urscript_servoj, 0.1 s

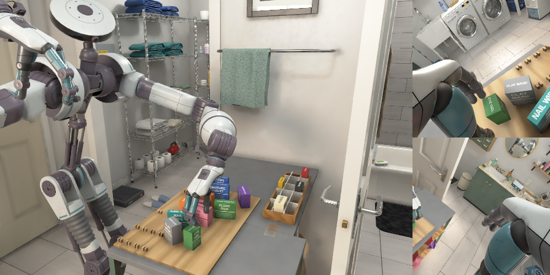R joints 3 77 65 119 90 -107 19, 405 -563 1390, 0 0 -100, 100 0 0, 119, tips 21 -14 152, 30 130 154, 6 130 155. L joints 87 11 -84 80 94 -60 -41, 637 -233 940, 0 1 -100, 22 97 1, 61, tips 21 -17 153, 34 -98 154, 9 -99 154. Torso joints 526. Base. Camera 952 -1081 1490, -31 90 -29, 95 32 -1
servoj([0.0565, 1.3523, 1.1366, 2.0828, 1.5729, -1.8617, 0.3267]) # right
rq_move(0) # right
set_thumb([0.021, -0.014, 0.152]) # right
set_index([0.030, 0.130, 0.154]) # right
set_middle([0.006, 0.130, 0.155]) # right
servoj([1.5120, 0.1992, -1.4619, 1.4049, 1.6423, -1.0415, -0.7188]) # left
rq_move(124) # left
set_thumb([0.021, -0.017, 0.153]) # left
set_index([0.034, -0.098, 0.154]) # left
set_middle([0.009, -0.099, 0.154]) # left
set_torso([0.526])
set_base([0.000, 0.000, 0.0000])

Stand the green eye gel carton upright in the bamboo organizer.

servoj([0.0574, 1.3535, 1.1369, 2.0837, 1.5746, -1.8608, 0.3293]) # right
servoj([1.5098, 0.1577, -1.4773, 1.3856, 1.6706, -1.0580, -0.7875]) # left
rq_move(123) # left
set_base([0.000, 0.000, 0.0004])
